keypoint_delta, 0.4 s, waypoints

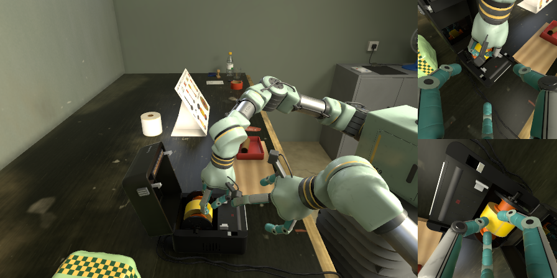R 2 522 554, -18 98 1, -98 -18 4, 27, tips 0 -6 146, 25 14 146, -26 15 146. L 109 420 447, -50 67 55, 41 -37 83, 104, tips 0 60 146, 52 -30 147, -52 -30 146. Base. Camera 1456, -1 48 88, 100 1 0

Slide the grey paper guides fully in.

R512479501507501499495499500t500493503i504503502m496502501 L500500500504496508497503492t500507500i506497500m495497500 B500500500
